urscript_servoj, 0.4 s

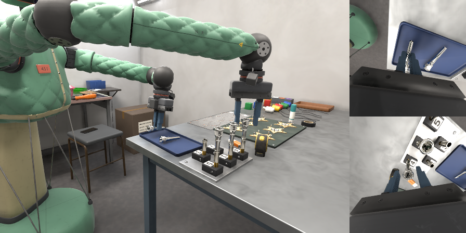R joints 101 27 -112 51 109 -83 108, 1053 -311 933, 0 0 -100, -100 -5 0, 44. L joints 78 18 -82 96 85 -87 130, 734 -139 839, -8 -16 -98, 81 -59 3, 11. Torso joints 572. Camera 926 -948 1106, -14 96 -26, 99 15 2
servoj([1.7627, 0.4633, -1.9616, 0.8820, 1.8952, -1.4430, 1.8819]) # right
rq_move(154) # right
servoj([1.3550, 0.3104, -1.4288, 1.6677, 1.4773, -1.5187, 2.2711]) # left
rq_move(229) # left
set_torso([0.572])

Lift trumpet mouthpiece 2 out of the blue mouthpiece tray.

servoj([1.7746, 0.4674, -1.9532, 0.8863, 1.8958, -1.4543, 1.8830]) # right
servoj([1.3237, 0.3287, -1.3353, 1.6450, 1.5404, -1.4474, 2.2624]) # left
rq_move(254) # left
